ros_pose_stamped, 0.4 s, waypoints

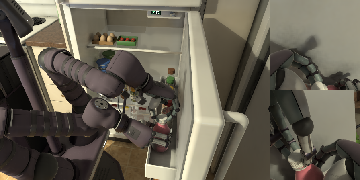R 491 -44 26, 53 59 -62, 74 -67 0, 55, tips 16 6 140, 24 76 141, 7 76 141, -9 37 57, -23 35 52. L 495 -41 97, 6 3 -100, -90 -43 -7, 25, tips 16 -21 139, 24 -61 140, 6 -63 140, -9 -35 58, -23 -34 53. Camera 508 -546 585, -17 79 -59, 98 19 -2
right_pose: {position: {x: 0.4908, y: -0.0436, z: 0.0259}, orientation: {x: -0.820, y: -0.368, z: -0.401, w: 0.177}}
right_gripper: {position: 0.0546}
right_thumb: {thumb_x: 0.0158, thumb_y: 0.0062, thumb_z: 0.1399}
right_index: {index_x: 0.0239, index_y: 0.0757, index_z: 0.1408}
right_middle: {middle_x: 0.0066, middle_y: 0.0759, middle_z: 0.1407}
right_ring: {ring_x: -0.0089, ring_y: 0.0365, ring_z: 0.0573}
right_little: {little_x: -0.0230, little_y: 0.0354, little_z: 0.0521}
left_pose: {position: {x: 0.4950, y: -0.0413, z: 0.0966}, orientation: {x: -0.845, y: 0.533, z: -0.017, w: 0.029}}
left_gripper: {position: 0.0253}
left_thumb: {thumb_x: 0.0156, thumb_y: -0.0214, thumb_z: 0.1392}
left_index: {index_x: 0.0241, index_y: -0.0607, index_z: 0.1401}
left_middle: {middle_x: 0.0056, middle_y: -0.0627, middle_z: 0.1402}
left_ring: {ring_x: -0.0088, ring_y: -0.0349, ring_z: 0.0582}
left_little: {little_x: -0.0229, little_y: -0.0341, little_z: 0.0528}

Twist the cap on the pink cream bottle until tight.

right_pose: {position: {x: 0.4905, y: -0.0437, z: 0.0259}, orientation: {x: -0.821, y: -0.367, z: -0.400, w: 0.177}}
right_gripper: {position: 0.0407}
right_thumb: {thumb_x: 0.0160, thumb_y: 0.0352, thumb_z: 0.1349}
right_index: {index_x: 0.0216, index_y: 0.0587, index_z: 0.1369}
right_middle: {middle_x: 0.0063, middle_y: 0.0601, middle_z: 0.1362}
right_ring: {ring_x: -0.0088, ring_y: 0.0366, ring_z: 0.0574}
right_little: {little_x: -0.0231, little_y: 0.0346, little_z: 0.0528}
left_pose: {position: {x: 0.4931, y: -0.0416, z: 0.0966}, orientation: {x: -0.656, y: 0.754, z: -0.024, w: 0.022}}
left_gripper: {position: 0.0105}
left_thumb: {thumb_x: 0.0160, thumb_y: -0.0428, thumb_z: 0.1337}
left_index: {index_x: 0.0221, index_y: -0.0517, index_z: 0.1372}
left_middle: {middle_x: 0.0055, middle_y: -0.0526, middle_z: 0.1359}
left_ring: {ring_x: -0.0093, ring_y: -0.0358, ring_z: 0.0578}
left_little: {little_x: -0.0228, little_y: -0.0350, little_z: 0.0524}
